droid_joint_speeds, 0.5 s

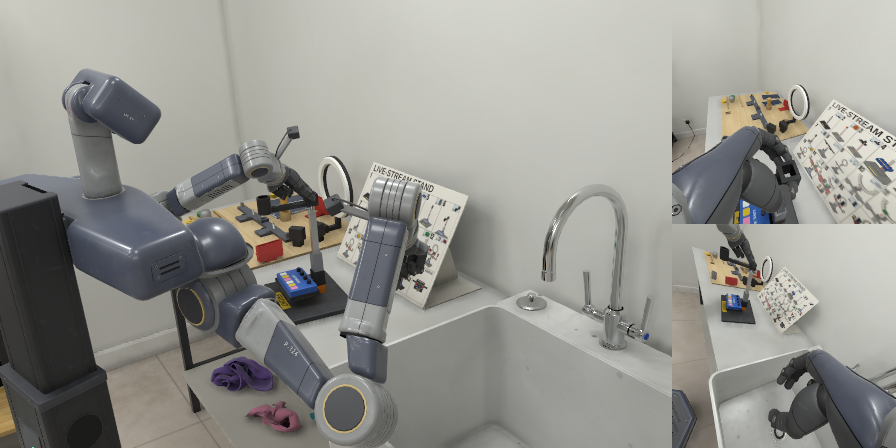R joints 87 75 -42 110 103 -103 2, 346 -331 292, -8 16 -98, 91 42 0, 35, tips 15 22 125, 23 71 125, 7 72 125, -10 41 66, -22 39 59. L joints 29 79 -64 91 25 -99 120, 641 172 287, 61 -28 -75, -42 -91 0, 25, tips 15 -27 124, 24 -67 125, 6 -68 125, -10 -43 56, -22 -42 51. Torso joints 539. Base. Camera -461 -1040 828, 65 67 -36, 69 -72 -8

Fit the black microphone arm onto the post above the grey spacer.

[0.00, 0.01, 0.00, 0.00, 0.00, 0.00, 0.00, 0.63, 0.000, 0.000, 0.000, 0.000, 0.000, 0.000, 0.000, 0.000, 0.000, 0.000, 0.000, 0.000, 0.000, 0.000, 0.000, 0.02, -0.03, -0.06, 0.01, -0.02, 0.04, 0.04, 0.89, 0.000, 0.000, 0.000, 0.000, 0.000, 0.000, 0.000, 0.000, 0.000, 0.000, 0.000, 0.000, 0.000, 0.000, 0.000, -0.002, 0.000, 0.000, 0.000]
